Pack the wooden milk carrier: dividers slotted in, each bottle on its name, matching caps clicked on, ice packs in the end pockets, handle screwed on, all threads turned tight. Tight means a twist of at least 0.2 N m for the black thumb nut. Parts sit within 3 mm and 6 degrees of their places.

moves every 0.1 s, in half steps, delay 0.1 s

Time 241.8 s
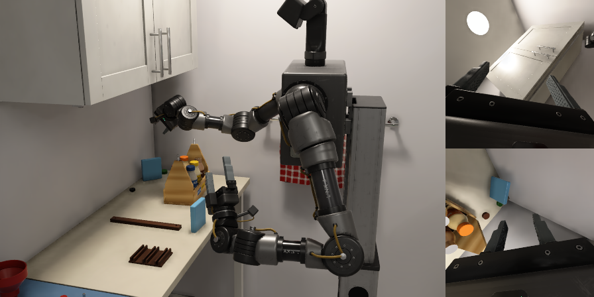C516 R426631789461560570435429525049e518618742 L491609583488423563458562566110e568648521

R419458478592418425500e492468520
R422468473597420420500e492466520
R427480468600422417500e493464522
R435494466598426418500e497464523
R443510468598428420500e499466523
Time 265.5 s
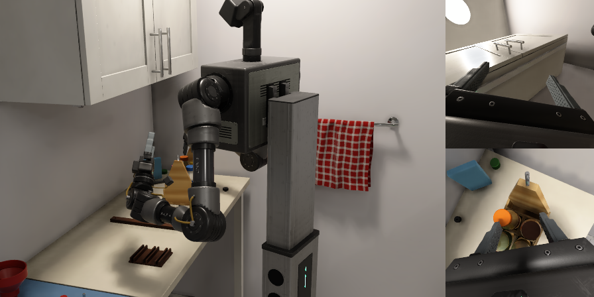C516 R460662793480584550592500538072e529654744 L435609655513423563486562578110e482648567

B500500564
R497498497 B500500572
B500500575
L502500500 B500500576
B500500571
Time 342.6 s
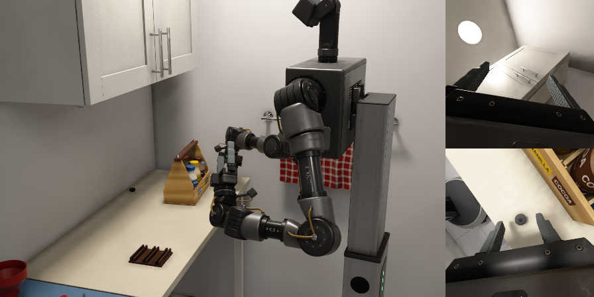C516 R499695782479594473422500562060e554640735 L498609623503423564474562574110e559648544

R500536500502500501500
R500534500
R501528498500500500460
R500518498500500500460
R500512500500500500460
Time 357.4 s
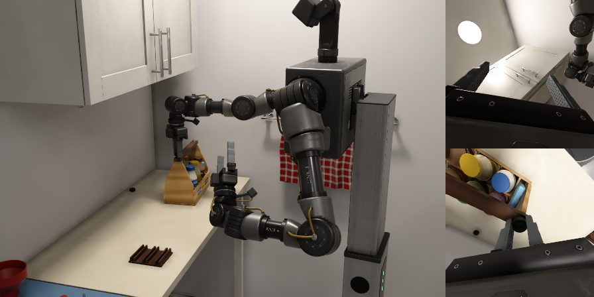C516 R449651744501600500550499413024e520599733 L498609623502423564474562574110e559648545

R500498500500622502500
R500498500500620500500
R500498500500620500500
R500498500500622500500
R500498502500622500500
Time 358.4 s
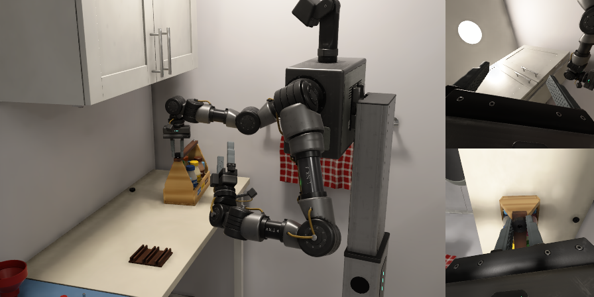C516 R449652744500600499401500512024e523609726 L498609622502423564474562574110e559648545

R502498501500614500500
R502498501500580500500
hold
hold
hold
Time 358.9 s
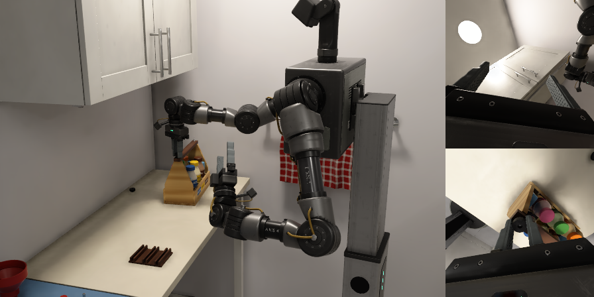C516 R448652744499600500436500577024e522607725 L498609623502423564474562574110e559648545

R502498501500546500500
R502498501500592500500
R502498501500618500500e486474491
R502498501500620500500
R502498501500620500500
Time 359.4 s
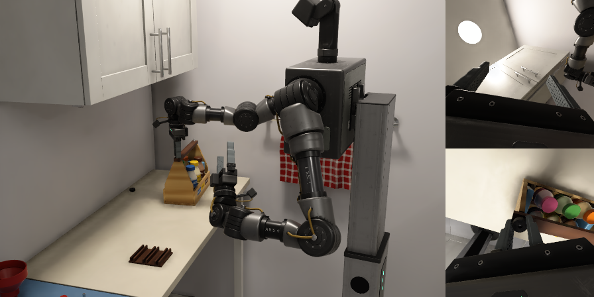C516 R448652744499600500472500596024e520604724 L498609623502423564474562574110e559648545

R502498501500614500500e482460484
R502498501500574498500
R502498500500532498500
hold
hold
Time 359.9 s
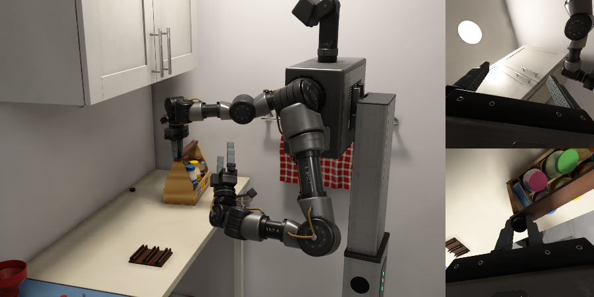C516 R448652744500600500554500584024e517597721 L498609623502423564474562574110e559648545

hold
R502498500500500500512
hold
hold
hold
R502498500
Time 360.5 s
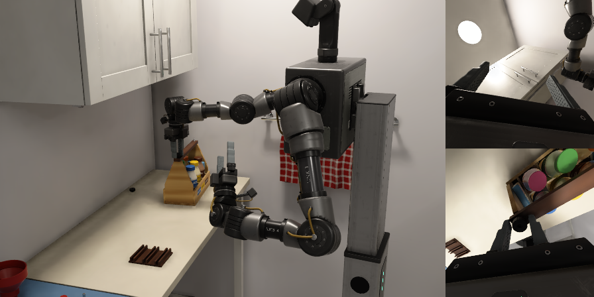C516 R449651744500600500554500584036e517597721 L498609623502423564474562574110e559648545

hold
R500500500500474500500
R500500502500432500500
R500500502500398500500
R500500500500384500500e521542518
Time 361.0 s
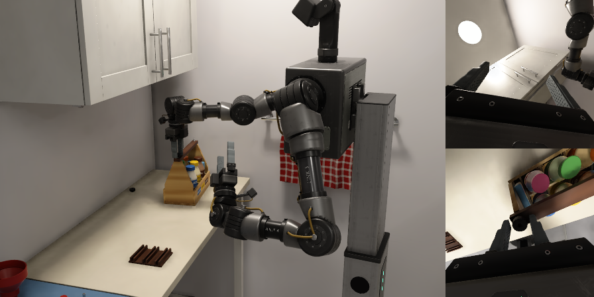C516 R449651744500600500537500593036e518599722 L498609623502423564474562574110e559648545

R502502500500382500500
R502500501500382500500
R500500500498384500500
R500500500498384500500
R500500500498382500500
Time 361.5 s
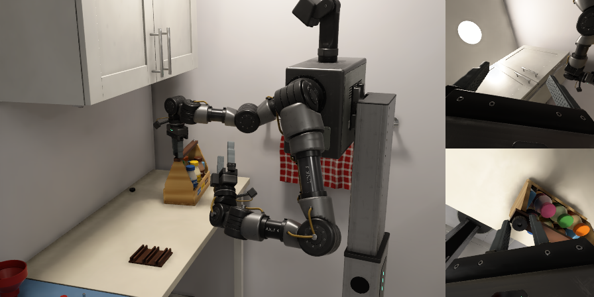C516 R449651744500600500441500581036e522607725 L498609623503423564474562574110e559648544

R500500500500382500500
R500500500500382500500
R500500500500384500500
R500500500498386500500
R500500500498384500500
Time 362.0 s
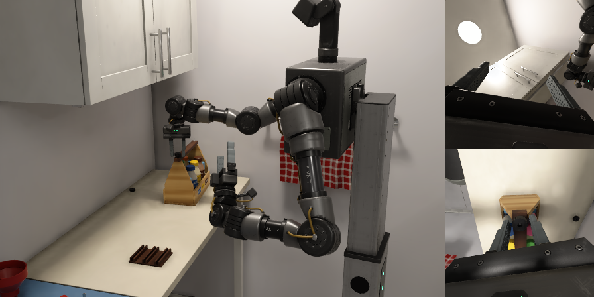C516 R449651744500600500400500492036e524609726 L498609623503423564474562574110e559648544

R500498500500382500500
R500498500500384500500
R500500500500384500500
R500500500500384500500e491474516
R500500500500384500500
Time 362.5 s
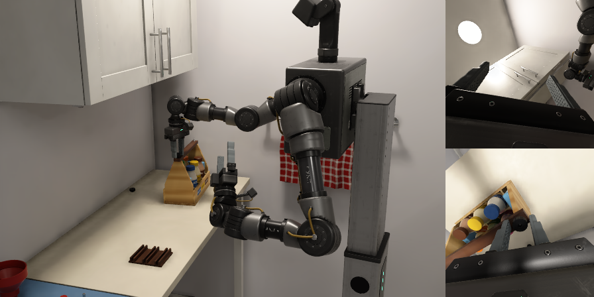C516 R449651744500600500454500411036e523607728 L498609623502423564474562574110e559648545

R500498500500384500500
R502500500500382498500
R502500500500382498500
R500498502500384500500
R500498500498384500500
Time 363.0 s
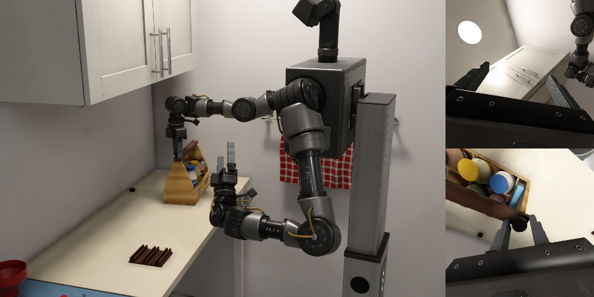C516 R449651744500600500552500414036e520598733 L498609623502423564474562574110e559648545

R500498502500384500500
R500500500500384498500
R500500500500384500500
R500498500500384500500
R500498500500382500500
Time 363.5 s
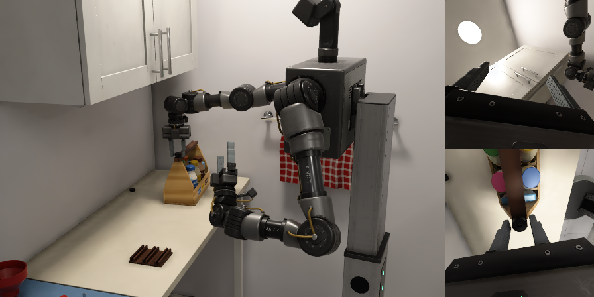C516 R449651744500600500600500497036e518587737 L498609623502423564474562574110e559648545

R500500500500384500500e500498502
R500500502500384500500e502506501
R502500501500384500500
R500498500500406500500
R500500500500448500500
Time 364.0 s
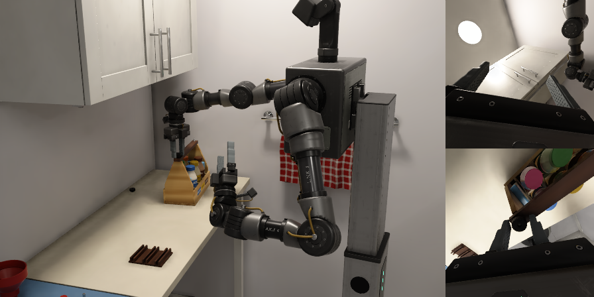C516 R449651744500600501555500583036e518585738 L498609623502423564474562574110e559647544

hold
hold
R500500500500502500464
hold
hold
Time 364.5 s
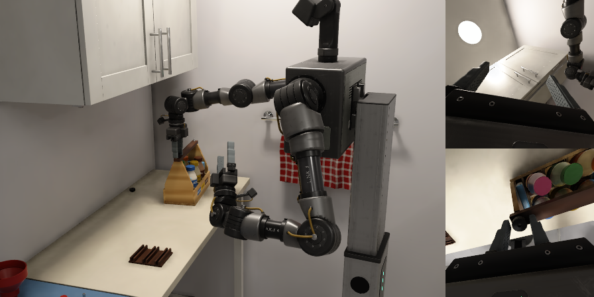C516 R449651744500600501535500594036e518584738 L498609623502423564474562574110e559647544

hold
hold
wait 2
Re496484499
Re494472499
R502500500500520500500e498488500
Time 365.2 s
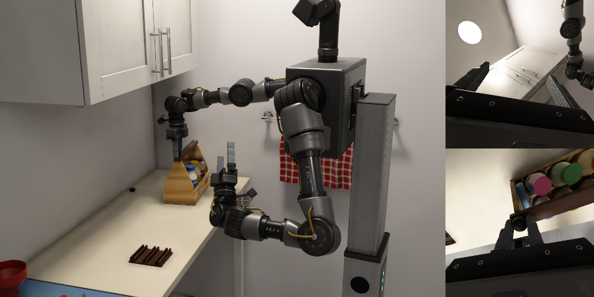C516 R449651744500600501535500594025e517583738 L498609623503423564474562574110e559648545

R502500500500562500500e504520501
R502500500500600500500
R502500500500616500500e506526501
R502500500500618500500
R502500500500618500500
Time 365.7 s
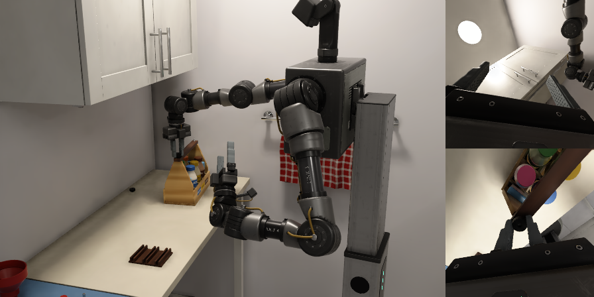C516 R449651744500600501586500552025e518585738 L498609623502423564474562574110e559648545

R502500500500618500500
R502500500500618500500e506534492
R500500500500618500500
R500500500500618500500
R500500500500616500500
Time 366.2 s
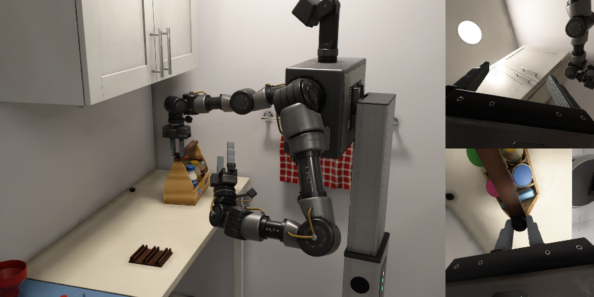C516 R449651744501600500593499463025e519592736 L498609623502423564474562574110e559648545

R502500500500618500500
R502500500500618500500e508536482
R500500500500618500500
R500500500500618500500
R500500500500616500500
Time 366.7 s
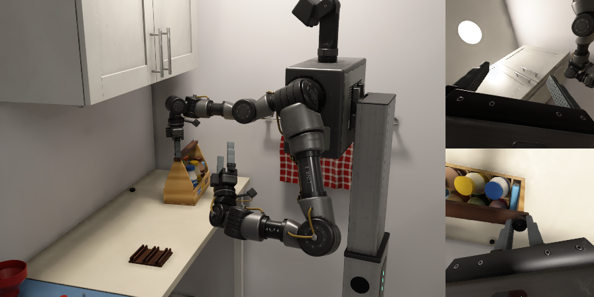C516 R449651744501600500508499400025e521601732 L498609623502423564474562574110e559648545

R500500500500618500500
R500500500500616500500
R500500500500616500500
R500500500502616500500
R500500500502618500500
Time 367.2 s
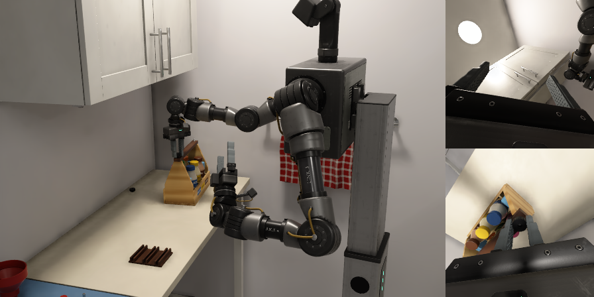C516 R449651744500600499420500440025e523608728 L498609623502423564474562574110e559648545

R500500500500618500500
R500500500500616500500
R500500500500616500500
R500498500500618500500
R500498500500616500500
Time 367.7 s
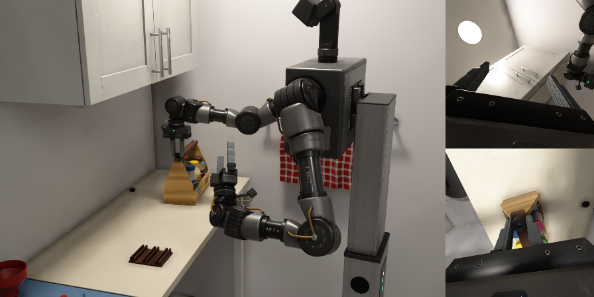C516 R449651744499600500407500537025e523609726 L498609623502423564474562574110e559648545

R500498500500618500500
R500498500500618500500
R500498502500616500500e488478493
R500498502500616500500
R500498500500616500500
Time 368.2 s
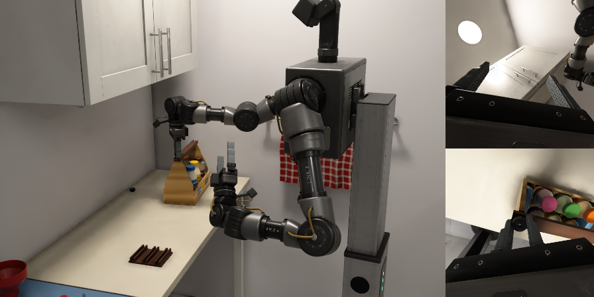C516 R449651744499600500482500598025e521605724 L498609623502423564474562574110e559648545

R500498500500618500500
R502498500500596500500
R502498500500554500500
hold
hold
